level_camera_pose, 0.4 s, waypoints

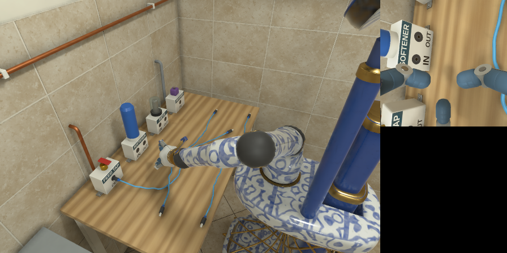R -150 795 793, -42 60 68, 29 80 -53, 34, tips 0 -25 132, 22 12 132, -22 12 132. Camera 907, -2 63 78, 100 3 0
R463699448458560568529580447034t500500500i500500500m500500500

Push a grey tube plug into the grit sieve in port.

R487699468493562578503579438033m500499500
